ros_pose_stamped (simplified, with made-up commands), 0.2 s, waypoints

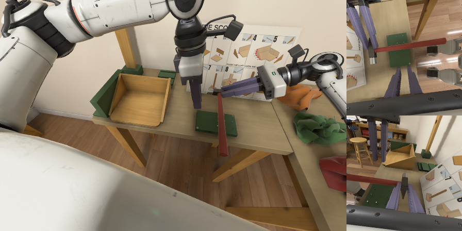R 550 -44 106, -12 86 -50, 99 14 0, 20. L 429 43 134, 4 -24 -97, -99 -17 0, 20. Base. Head 20 52. Camera 141 26 415, 58 21 -79, 34 -94 0
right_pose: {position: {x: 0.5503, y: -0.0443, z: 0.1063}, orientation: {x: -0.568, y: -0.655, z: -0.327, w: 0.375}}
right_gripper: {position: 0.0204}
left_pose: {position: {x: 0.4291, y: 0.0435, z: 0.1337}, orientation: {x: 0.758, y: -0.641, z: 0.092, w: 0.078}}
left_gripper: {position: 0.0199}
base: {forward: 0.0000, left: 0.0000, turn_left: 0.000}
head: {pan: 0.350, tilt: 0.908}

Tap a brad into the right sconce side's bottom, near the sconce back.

right_pose: {position: {x: 0.5589, y: -0.1029, z: 0.1153}, orientation: {x: -0.569, y: -0.653, z: -0.326, w: 0.379}}
right_gripper: {position: 0.0000}
left_pose: {position: {x: 0.4297, y: -0.0102, z: 0.1183}, orientation: {x: 0.752, y: -0.636, z: 0.136, w: 0.113}}
head: {pan: 0.348, tilt: 0.908}
